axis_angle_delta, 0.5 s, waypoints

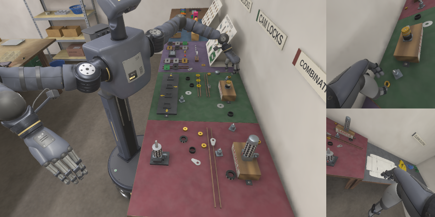R 330 -499 274, 0 0 -100, 100 9 0, 96, tips 15 -12 123, 21 106 124, 4 106 125, -13 107 122, -28 104 102. L 401 609 55, -1 -1 -100, -98 18 0, 31, tips 15 -24 124, 23 -70 126, 6 -70 125, -10 -40 66, -22 -38 59. Camera 759 -568 753, -48 58 -66, 79 60 -5

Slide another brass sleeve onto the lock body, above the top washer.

right position: 0.0 0.0 0.0; thumb: 0.0 0.0 0.0; ring: 0.0 0.0 0.0
left position: 0.0 0.5 -1.0; rotation: 0.93 -0.36 0.02 0.3; gripper: 3.1; thumb: 0.0 0.0 0.0; index: 0.0 0.1 0.0; middle: 0.0 0.0 0.0; ring: 0.0 0.0 0.0; little: 0.0 0.0 0.0
